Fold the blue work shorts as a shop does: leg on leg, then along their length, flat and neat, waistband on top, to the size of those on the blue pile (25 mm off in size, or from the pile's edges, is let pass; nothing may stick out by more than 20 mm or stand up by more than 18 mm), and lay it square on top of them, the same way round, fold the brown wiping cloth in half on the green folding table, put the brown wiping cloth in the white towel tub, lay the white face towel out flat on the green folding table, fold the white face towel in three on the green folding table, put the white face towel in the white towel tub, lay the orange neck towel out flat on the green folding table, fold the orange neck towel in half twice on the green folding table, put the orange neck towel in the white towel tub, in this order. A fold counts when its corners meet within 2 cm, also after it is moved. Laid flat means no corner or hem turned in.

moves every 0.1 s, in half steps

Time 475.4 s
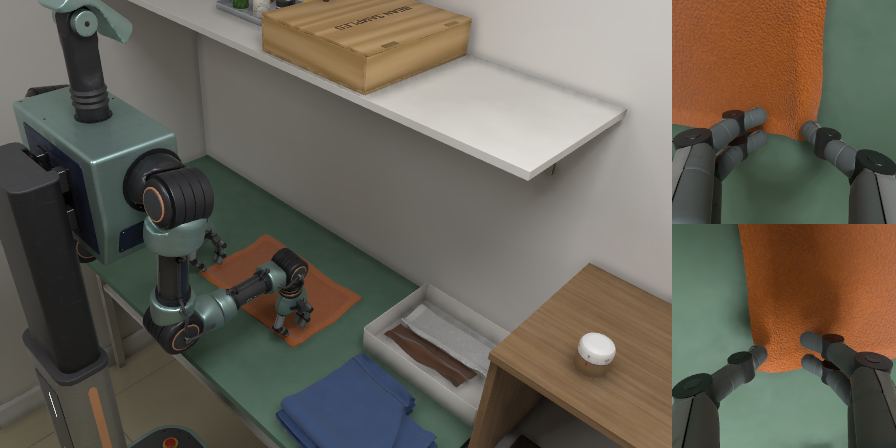C535 R484799558503599515570487570037t500472645i512526647m488527646e425736494 L420799622516599503430513430038t500528646i512473647m488474647e355736564

R494498496500500502500t500495500i500505500m500505500 L496496494500500502500t500504500i500496500
R496498494m500501500 L494498494m500499500
R496498494
R494498494498500500500 L494498496498500500500
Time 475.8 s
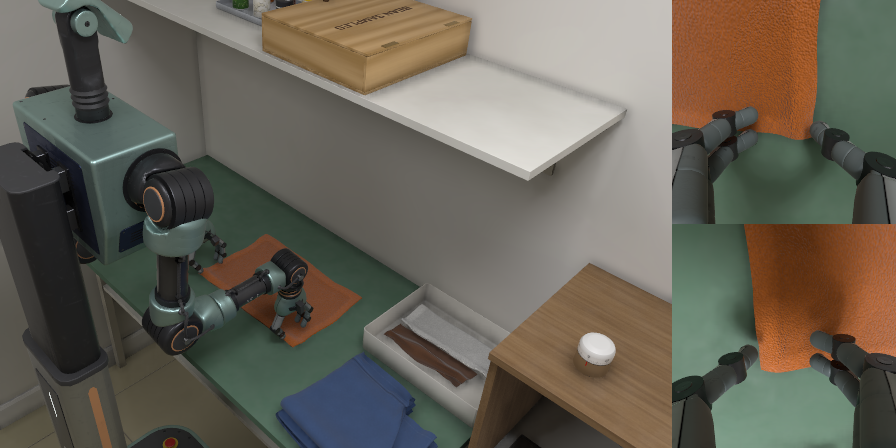C535 R483799557502599515570488570047t500467646i512531647m488531647e424736493 L419799621515599503429513430047t500532645i512469647m488468647e355736563

R494498496 L494498496
R494498496 L494498494
R494498494500500502500 L494498494500500502500
R496498494 L496498494
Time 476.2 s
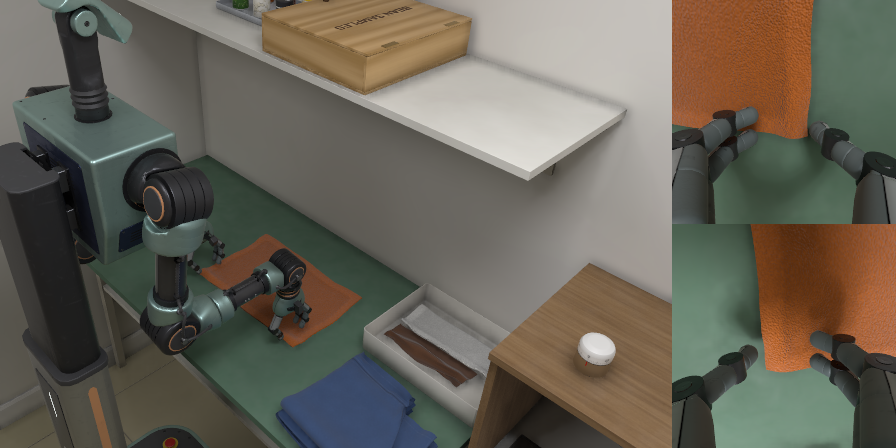C535 R482799556502599514570489570047t500467646i512531647m488531647e424736493 L418799620514599502429511430047t500532645i512469647m488468647e354736562

R496498494 L496498496
L496498496498500500500
R496494498498500500500 L496494498
R498490500498500502500 L498490500498500500500
